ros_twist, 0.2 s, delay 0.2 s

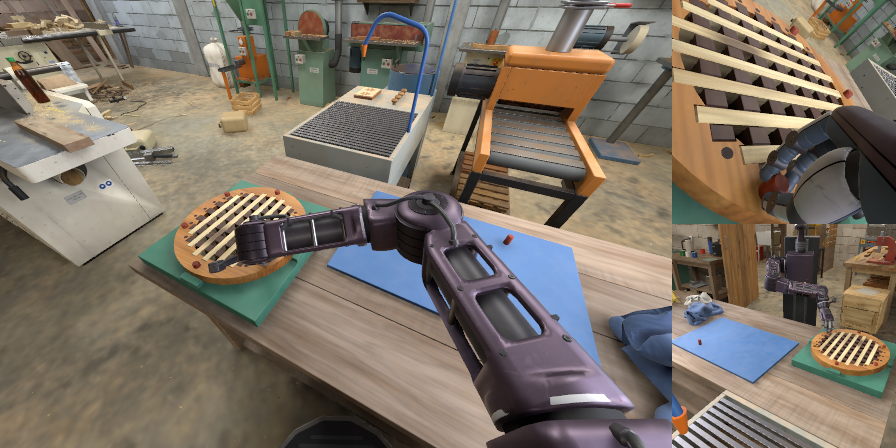R 478 182 79, 4 3 -100, 94 33 5, 5, tips 12 30 104, 23 45 105, 4 49 105, -9 36 47, -18 35 43. Base. Camera 132 0 540, 71 1 -70, 2 -100 0

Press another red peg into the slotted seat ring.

twist: {linear: {x: 0.000, y: 0.000, z: 0.000}, angular: {x: 0.00, y: 0.00, z: 0.00}}
gripper: {position: 0.000}
thumb: {thumb_x: -0.020, thumb_y: -0.085, thumb_z: 0.036}
index: {index_x: 0.026, index_y: 0.058, index_z: 0.025}
middle: {middle_x: -0.001, middle_y: 0.038, middle_z: 0.017}
ring: {ring_x: 0.000, ring_y: 0.000, ring_z: 0.000}
little: {little_x: 0.000, little_y: 0.000, little_z: 0.000}
cmd_vel: {linear: {x: 0.000, y: 0.000}, angular: {z: 0.00}}
